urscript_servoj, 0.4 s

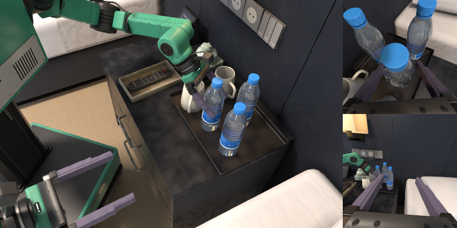R joints -17 58 11 118 -52 34 -67, 473 -157 329, 64 76 -10, 76 -65 -3, 80. L joints 23 46 -16 93 -132 58 2, 587 240 129, 68 -14 -72, -20 -98 0, 80. Torso joints 486. Camera 633 -335 789, -20 59 -79, 95 32 0
servoj([-0.2943, 1.0086, 0.1940, 2.0593, -0.9089, 0.5950, -1.1677]) # right
rq_move(0) # right
servoj([0.3931, 0.8005, -0.2811, 1.6156, -2.3044, 1.0145, 0.0363]) # left
rq_move(1) # left
set_torso([0.486])

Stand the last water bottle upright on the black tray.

servoj([-0.2959, 1.0084, 0.1958, 2.0605, -0.9092, 0.5952, -1.1675]) # right
servoj([0.3214, 0.9039, -0.2127, 1.7639, -2.2483, 1.0674, 0.1017]) # left
